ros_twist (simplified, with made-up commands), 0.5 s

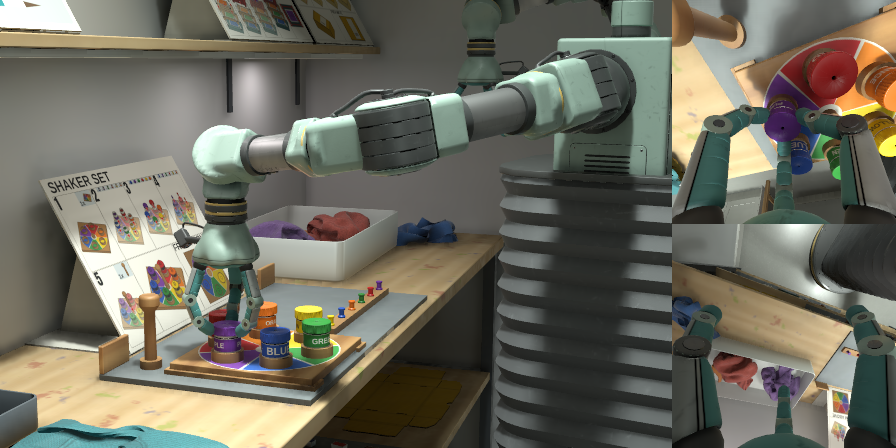R 408 -325 306, 0 0 -100, 0 100 0, 142, tips 0 -82 147, 71 41 147, -71 41 147. L 445 532 75, 0 1 -100, 36 -93 0, 34, tips 0 23 144, 22 -14 145, -23 -13 145. Base. Camera -368 1642 447, 49 -86 -16, -87 -50 0

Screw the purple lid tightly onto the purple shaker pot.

right_twist: {linear: {x: 0.000, y: 0.000, z: 0.000}, angular: {x: 0.00, y: 0.00, z: 0.00}}
right_gripper: {position: 0.142}
right_thumb: {thumb_x: 0.000, thumb_y: 0.000, thumb_z: 0.000}
right_index: {index_x: 0.000, index_y: 0.000, index_z: 0.000}
right_middle: {middle_x: 0.000, middle_y: 0.000, middle_z: 0.000}
left_twist: {linear: {x: -0.005, y: 0.000, z: -0.001}, angular: {x: -0.01, y: 0.01, z: -1.82}}
left_gripper: {position: 0.020}
left_thumb: {thumb_x: 0.000, thumb_y: 0.000, thumb_z: 0.000}
left_index: {index_x: 0.000, index_y: 0.000, index_z: 0.000}
left_middle: {middle_x: 0.000, middle_y: 0.000, middle_z: 0.000}
cmd_vel: {linear: {x: 0.000, y: 0.000}, angular: {z: 0.000}}
